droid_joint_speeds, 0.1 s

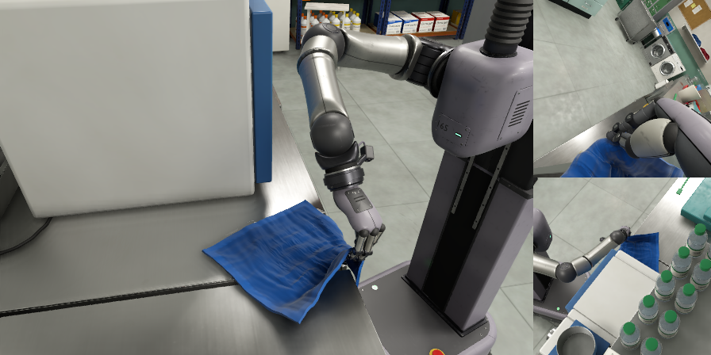R joints 107 15 72 83 -52 -43 -37, 488 152 933, 6 4 -100, -1 100 4, 0, tips 13 44 102, 19 42 105, 2 43 108, -11 39 102. Torso joints 711. Camera 846 498 1437, -37 -71 -60, -88 47 0

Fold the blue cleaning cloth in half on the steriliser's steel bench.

[0.08, 0.19, -0.04, 0.24, -0.01, 0.03, 0.03, 1.00, 0.000, 0.000, 0.000, 0.000, 0.000, 0.000, 0.000, 0.000, 0.000, 0.000, 0.000, 0.000, 0.000]
